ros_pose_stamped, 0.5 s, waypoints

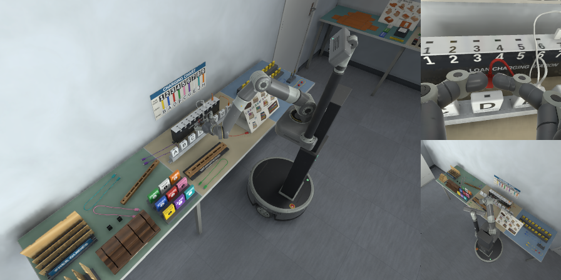R 641 386 161, 89 -21 -41, -22 -98 2, 5, tips 0 -16 158, 30 117 163, 0 12 161, -30 116 164. Base. Camera -186 1324 1442, 40 -51 -76, -79 -61 0
pose: {position: {x: 0.6410, y: 0.3863, z: 0.1613}, orientation: {x: 0.835, y: -0.087, z: 0.539, w: 0.070}}
gripper: {position: 0.0052}
thumb: {thumb_x: 0.0000, thumb_y: -0.0162, thumb_z: 0.1584}
index: {index_x: 0.0303, index_y: 0.1170, index_z: 0.1633}
middle: {middle_x: 0.0000, middle_y: 0.0122, middle_z: 0.1610}
ring: {ring_x: -0.0303, ring_y: 0.1163, ring_z: 0.1636}
base: {forward: 0.0000, left: 0.0000, turn_left: 0.000}

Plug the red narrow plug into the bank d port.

pose: {position: {x: 0.6422, y: 0.3873, z: 0.1423}, orientation: {x: 0.838, y: -0.049, z: 0.542, w: 0.045}}
gripper: {position: 0.0000}
thumb: {thumb_x: 0.0000, thumb_y: -0.0112, thumb_z: 0.1554}
index: {index_x: 0.0303, index_y: 0.1191, index_z: 0.1617}
middle: {middle_x: 0.0000, middle_y: 0.0042, middle_z: 0.1570}
ring: {ring_x: -0.0303, ring_y: 0.1186, ring_z: 0.1619}
base: {forward: -0.0001, left: 0.0000, turn_left: 0.000}
